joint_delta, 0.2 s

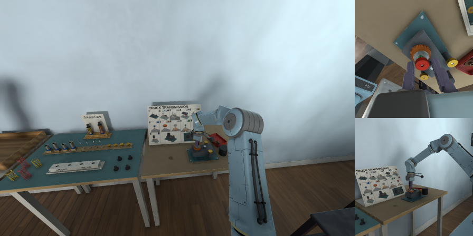R joints 18 45 26 83 -40 67 -66, 646 -25 914, 0 0 -100, 87 -49 0, 33. Torso joints 475. Camera 30 174 1487, 86 -10 -51, -11 -99 0

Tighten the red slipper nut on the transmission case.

R535509551506454509263500
